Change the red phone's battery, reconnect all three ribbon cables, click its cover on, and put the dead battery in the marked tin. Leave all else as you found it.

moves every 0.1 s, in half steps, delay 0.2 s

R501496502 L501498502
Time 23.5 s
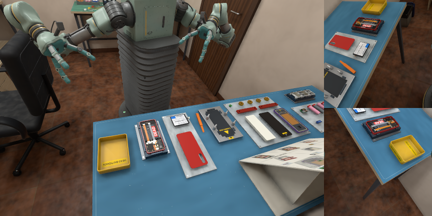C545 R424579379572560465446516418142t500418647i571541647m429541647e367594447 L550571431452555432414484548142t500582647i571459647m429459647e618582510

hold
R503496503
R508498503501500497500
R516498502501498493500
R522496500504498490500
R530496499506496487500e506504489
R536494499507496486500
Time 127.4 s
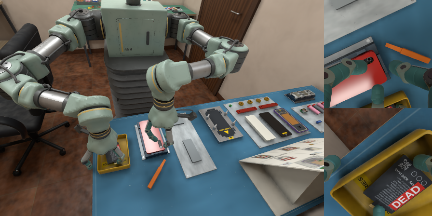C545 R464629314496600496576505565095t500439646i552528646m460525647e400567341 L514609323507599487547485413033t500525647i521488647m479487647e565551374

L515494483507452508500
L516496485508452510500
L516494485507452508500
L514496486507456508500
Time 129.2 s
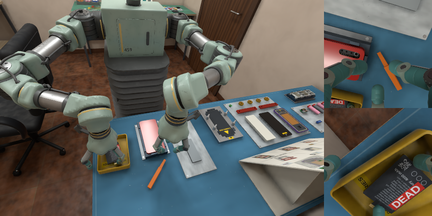C545 R464629314496600496576505565096t500439646i552528646m460525647e400567341 L518608316500600500589500455033t500525647i521488647m479487647e562554372

Rt500501500i500501500m494503500
Rt500502500i498499500m494503500
Rm494503500
R501492504m495502500
R501482504m498501500
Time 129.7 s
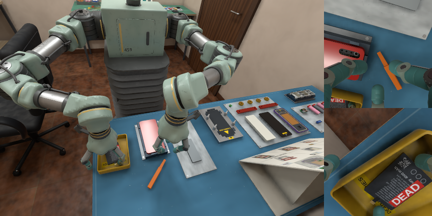C545 R464629314496600496576505565101t500438646i553529646m454528647e400567341 L518608316500600500589500455033t500525647i521488647m479487647e562554372

R501466502t500501500i499500500m499500500
R501446502t500502500m498500499
R496434512497500499500
R492426529493500499500t500502501i499500501m499500500
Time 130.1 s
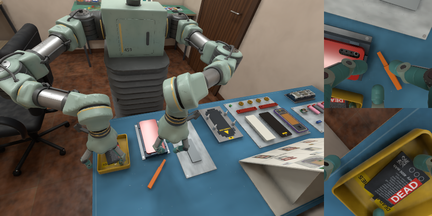C545 R464626314496600496576505565102t500439646i552528646m451529647e400564340 L518608316500600500589500455033t500525647i521488647m479487647e562554372

R483430554488500496500i499500500
R475436579483500494500
R471442595478500494500t500501500
R467446601475500493500e450466520
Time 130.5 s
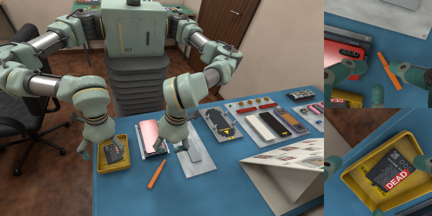C545 R462614319498600492576507564101t500441647i551528647m450529647e394556341 L518608316500600500589500455033t500525647i521488647m479487647e562554372

R469450601475500493500 L499502498
R471454594478500494500 L499510492
R476462581483500494500 L494524479
R483470559488500496500 L488538464
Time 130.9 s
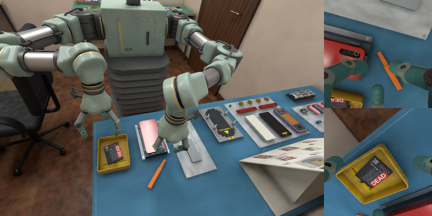C545 R457605335502597477577513563100t500442647i551528646m450529647e385549345 L518608316500600500589500455033t500525647i521488647m479487647e561554372

R489480537 L483544457
R497490519497500499500 L485540463
L490526476
hold
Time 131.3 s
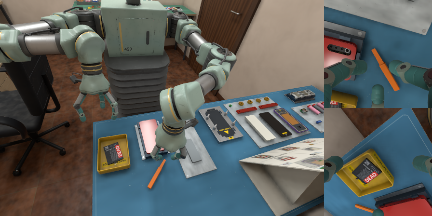C545 R454601344504595470577516562100t500442647i551528646m450529647e383545346 L516615310500600501589500455033t500525647i521488647m479487647e553558369

R501496504
R501496504
hold
L501498502
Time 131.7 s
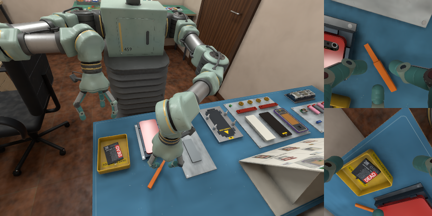C545 R454601344505595470577516562100t500442647i551528646m450529647e383544346 L515617308500600500589500455033t500525647i521488647m479487647e551559369

hold
hold
L495500498
L486506491500502500500
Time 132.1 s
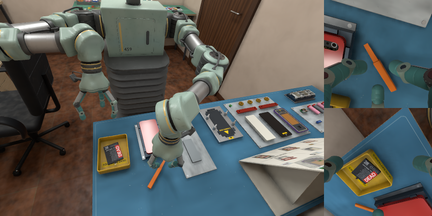C545 R454601344505595470577515562100t500442647i551528646m450529647e383545346 L515618307500600500589500455033t500525647i521488647m479487647e551559368

L471522481498504501500
L464536475
L471548481498504501500
L485550489
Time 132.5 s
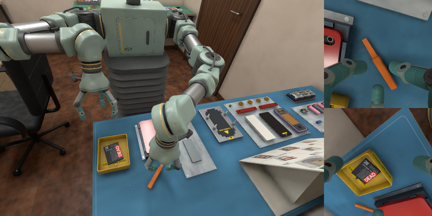C545 R454601344505595470577515562100t500442647i551528646m450529647e383545346 L511621304500600500589500454033t500525647i521488647m479487647e545560367

L496546500
L501536502
L501520504
L501508504
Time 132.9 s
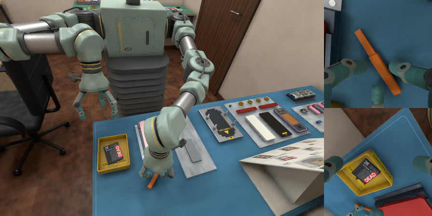C545 R454601344505595470577515562100t500442647i551528646m450529647e383544346 L509629303500600500588500453033t500525647i521488647m479487647e540565367

hold
hold
hold
Lt500495500i496502500m504502500
hold
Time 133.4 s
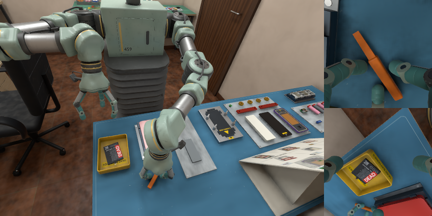C545 R454601344505595470577515562100t500442647i551528646m450529647e383545346 L509630303500600500588500453033t500525647i521488646m479488646e540566367

Lt500495500m504503500
Lt500494500i495503500m504503500
Lt500495500m504503500
Lt500495500i495503500m504502500
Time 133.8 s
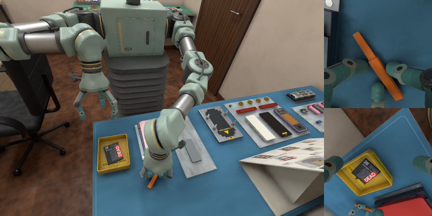C545 R454601344505595470577515562100t500442647i551528646m450529647e383545346 L509630303500600500588500453026t500519647i520489647m483490647e540566367

Lt500500499i494503500m501500500
Lt500500499i493503499
Li493504499m499500499
Li492504499
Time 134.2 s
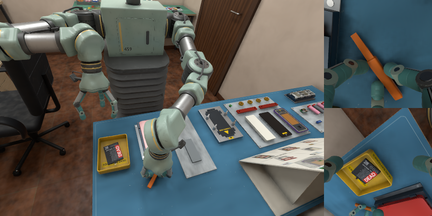C545 R454601344505595470577516562100t500442647i551528646m450529647e383545346 L509630303500600500588501453023t500518647i520489648m484490647e540565367

hold
Li492504498
Li491505498
Li495502498
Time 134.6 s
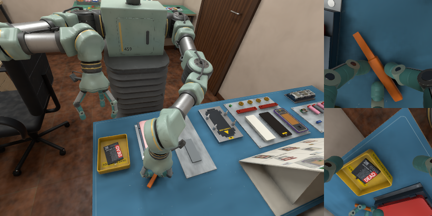C545 R454601344505595470577516562100t500442647i551528646m450529647e383545346 L509629303500600500588501453022t500518647i517490649m484490646e540565367

Lt500496498i492504496m504503498
Lt500492497i489506494m508505496
hold
Li494506497
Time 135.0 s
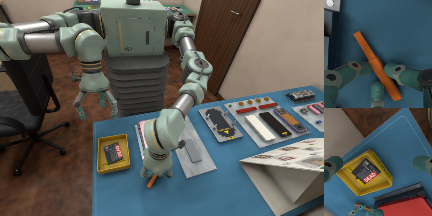C545 R454601344505595470577515562100t500442647i551528646m450529647e383545346 L509630303500600500588500453017t500518646i513492646m486491645e540566367

L501494504i497506498m502505498
L501482504m501505499
L501468504500506500500i498507498
L501452504500516500500
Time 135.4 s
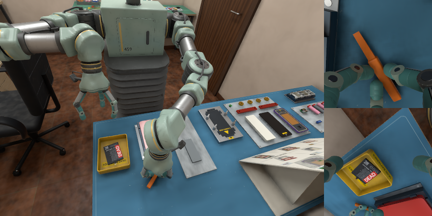C545 R454601344505595470577515562100t500442647i551528646m450529647e383545346 L509630303500600500588500453014t500517647i511492646m488492644e540566367

L500444506500528500500
L503440507500538500500i499507499m501505499
L506444510500544500500
L513452516500548500500
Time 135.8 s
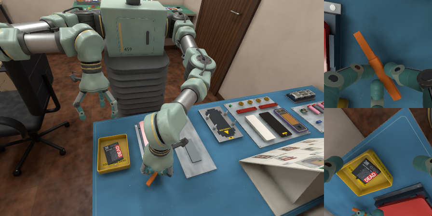C545 R454601344505595470577515562100t500442647i551528646m450529647e383544346 L509622303500600500581500442014t500518647i511492646m488492645e541560366

L521464526500548500500
L527476536500548500500t500492496m499505499
L532486543500548500500
L536492548500548500500e566504521
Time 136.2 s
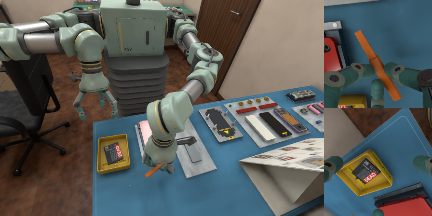C545 R454601344505595470577515562100t500442647i551528646m450529647e383544346 L512615306500600500562500422014t500518647i511493647m488492645e548555367

L540494551500548500500
L540496553500548500500
L540496553500548500500
L540498553502548499500
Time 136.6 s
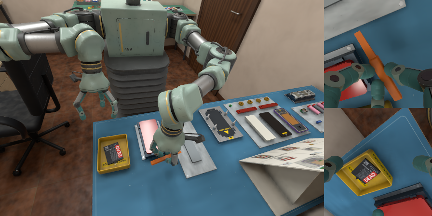C545 R454601344505595470577515562100t500442647i551528646m450529647e383545346 L518615314500600499538499407014t500518647i511493647m488493645e560555371

L540498553502548499500
L540498551502548499500
L540498551500548500500
L540498551501548502500
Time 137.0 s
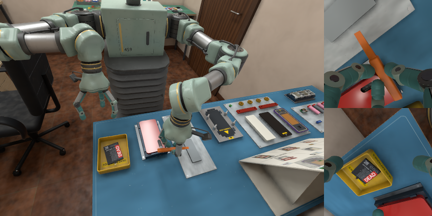C545 R454601344505595470577515562100t500442647i551528646m450529647e383545346 L525614322500600500511500401014t500518647i511493647m488493645e570554376

L540498553501548502500
L540498553500548500500
L540498553500548500500
L540498551502548499500
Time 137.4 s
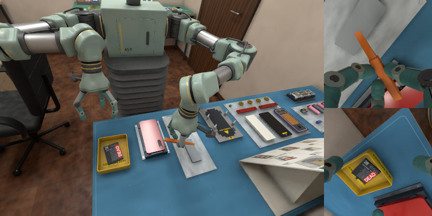C545 R454601344505595470577515562100t500442647i551528646m450529647e383545346 L531615330500600500483500402014t500518647i511493647m488493645e580553382

L540498551502548499500
L540498551502548499500
L540498551500548500500
L540496551500548500500
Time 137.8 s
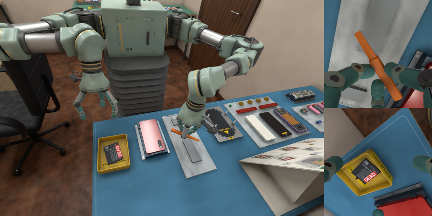C545 R454601344505595470577515562100t500442647i551528646m450529647e383545346 L538615338500600500456500410014t500518647i511493647m488493645e588551388

L540498551500548500500
L540498551500548500500
L540498551500546500500
L540498551500546500500
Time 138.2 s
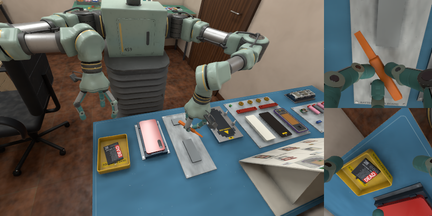C545 R454601344505595470577516562100t500442647i551528646m450529647e383545346 L545615347500600500433500426014t500518647i511493647m488493645e595549396

L538496552500548500500
L538498552502548499500
L538498552502548499500
L538500552500548500500
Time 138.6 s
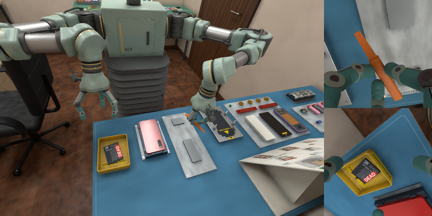C545 R454601344505595470577516562100t500442647i551528646m450529647e383545346 L551615355500600500415500447014t500518647i511493647m488493645e601547404

L536512548500546500500
L533532545500540500500
L526552533500530500500
L514568520500518500500
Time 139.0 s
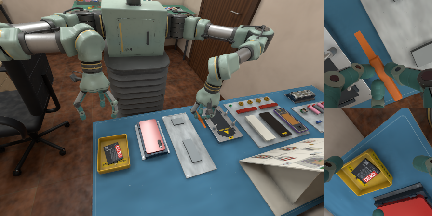C545 R454601344505595470577516562100t500442647i551528646m450529647e383545346 L558617363500600500404500472014t500518647i511493647m488493645e607547412

L506566509
L500554504
L498534501
hold
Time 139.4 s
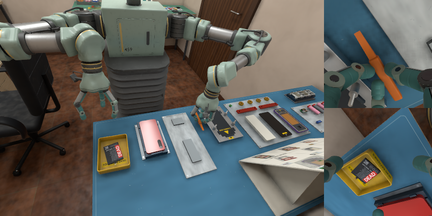C545 R454601344505595470577516562100t500442647i551528646m450529647e383545346 L560628365500600500402500479014t500518647i511493647m488493645e608553414

hold
hold
hold
hold
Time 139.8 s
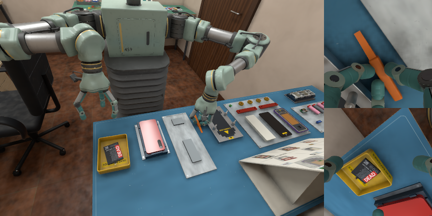C545 R454601344505595470577516562100t500442647i551528646m450529647e383545346 L559630365500600500402500479014t500518647i511493647m488493645e608554414

hold
hold
L498498501
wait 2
Lt500496498i500503499m500502500
L499496503t500501500i500501500m501500500
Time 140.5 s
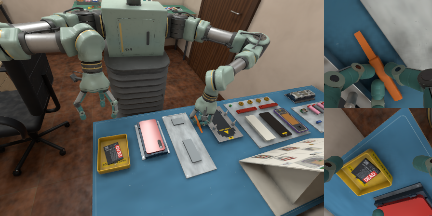C545 R454601344505595470577516562100t500442647i551528646m450529647e383545346 L559630365500600500402500479014t500518647i511493647m488493645e608554414

L499494503t500502500i501499500m499499500
L499488503t500502500i503499500m497499500
L499476503t500503500i504498500m495498500
L498462501t500506500i510495500m493497501
L498438501t500504500m494497501
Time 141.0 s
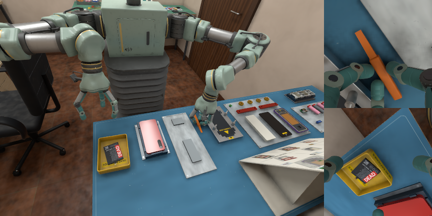C545 R454601344505595470577516562100t500442647i551528646m450529647e383545346 L559629365500600500402500479018t500521647i512492647m486492645e608554414

L497418503497500499500
L492400507490500497500m497498501
L485390510483500494500
L479386513473500491500
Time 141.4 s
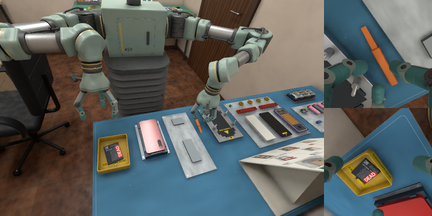C545 R454601344505595470577516562100t500442647i551528646m450529647e383545346 L559617365501600498402500479033t500525647i521487647m480488646e608547416

L477392513470500488500
L481412512473500491500
L487438510480500493500
L491466506
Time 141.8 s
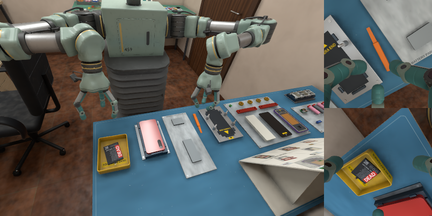C545 R454601344505595470577516562100t500442647i551528646m450529647e383545346 L556599367506598482402502479034t500525647i522487647m479488646e609538419

hold
hold
hold
hold
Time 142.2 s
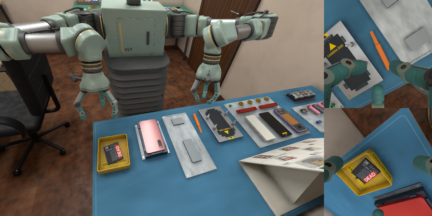C545 R454601344505595470577516562100t500442647i551528646m450529647e383545346 L555595367507597477402503479034t500525647i522487647m479488646e609536420

hold
hold
hold
hold
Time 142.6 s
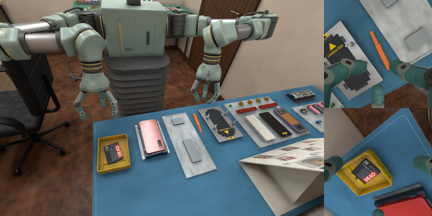C545 R454601344505595470577516562100t500442647i551528646m450529647e383545346 L555595367507597478402502479034t500525647i522487647m479488646e609536420

hold
hold
hold
hold
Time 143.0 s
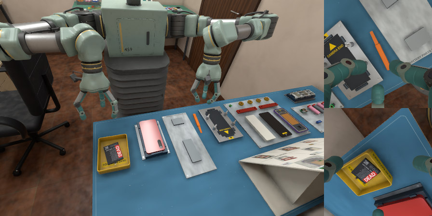C545 R454601344505595470577516562100t500442647i551528646m450529647e383545346 L555595367507597478402502479034t500525647i522487647m479488646e609536420

done
